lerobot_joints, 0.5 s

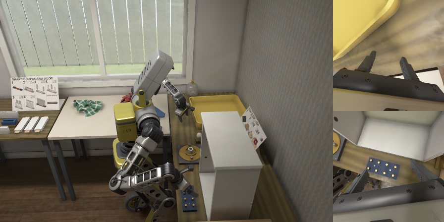R joints -50 23 81 138 -91 92 -31, 187 -437 161, 56 15 -82, 26 -97 0, 110. L joints 93 61 -115 125 -120 79 16, 385 283 70, 22 24 -95, -78 -54 -32, 64. Torso joints 349. Base. Camera -136 -1310 1231, 20 81 -55, 97 -24 -1
{"right_j1.pos": -49.6, "right_j2.pos": 22.7, "right_j3.pos": 80.5, "right_j4.pos": 137.8, "right_j5.pos": -91.0, "right_j6.pos": 92.3, "right_j7.pos": -31.2, "right_grip.pos": 100, "left_j1.pos": 93.4, "left_j2.pos": 60.9, "left_j3.pos": -115.0, "left_j4.pos": 125.3, "left_j5.pos": -119.6, "left_j6.pos": 79.4, "left_j7.pos": 16.0, "left_grip.pos": 58, "t1.pos": 349.1, "forward.pos": 0.0, "left.pos": 0.0, "turn_left.pos": 0.0}

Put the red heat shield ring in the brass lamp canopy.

{"right_j1.pos": -49.6, "right_j2.pos": 22.8, "right_j3.pos": 80.5, "right_j4.pos": 137.8, "right_j5.pos": -91.0, "right_j6.pos": 92.3, "right_j7.pos": -31.1, "right_grip.pos": 100, "left_j1.pos": 91.1, "left_j2.pos": 71.3, "left_j3.pos": -113.7, "left_j4.pos": 122.2, "left_j5.pos": -125.7, "left_j6.pos": 76.4, "left_j7.pos": 25.9, "left_grip.pos": 58, "t1.pos": 349.1, "forward.pos": 0.1, "left.pos": -0.1, "turn_left.pos": 0.0}
